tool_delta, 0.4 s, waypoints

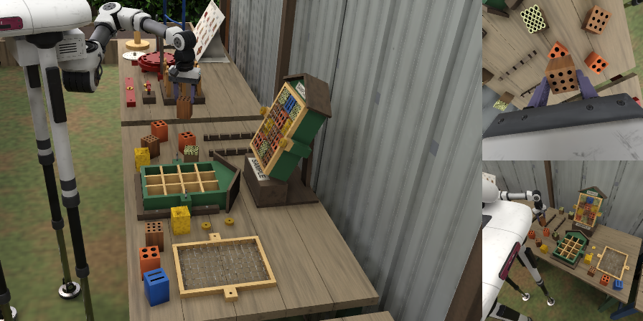R -168 751 1719, 0 100 0, -99 0 13, 50. Base. Camera 1730, 3 51 86, 100 -6 0

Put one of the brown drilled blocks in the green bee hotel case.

R650457500500501478491
